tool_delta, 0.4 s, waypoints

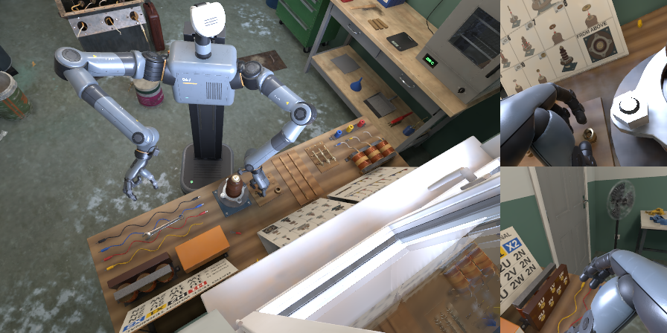R -295 1019 398, 36 77 -54, -84 0 -55, 72, tips 17 2 124, 28 91 125, 6 91 124, -13 40 66. L 202 1314 545, -9 99 -11, -76 0 65, 13, tips 17 -26 107, 26 -66 109, 6 -44 75, -13 -40 67. Base. Camera 1344, 11 88 46, 99 -12 0

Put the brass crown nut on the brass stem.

R500500500500500500501t500500500i500500500m500500500r500500500 L499495514500500500499t499500500i500500500m500500500r500500500 B500500500
